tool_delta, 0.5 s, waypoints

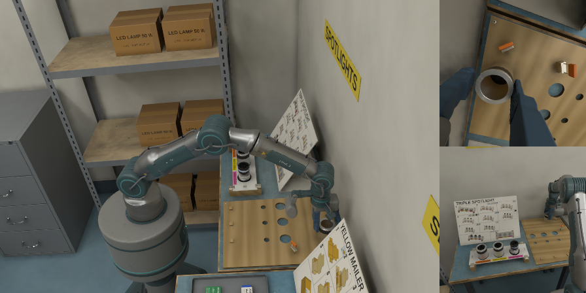R 250 1129 972, -1 100 0, -100 -1 1, 67. Base. Camera 1183, -6 60 80, 99 10 0

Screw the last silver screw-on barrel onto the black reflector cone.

R500500500500500500484 B500500500
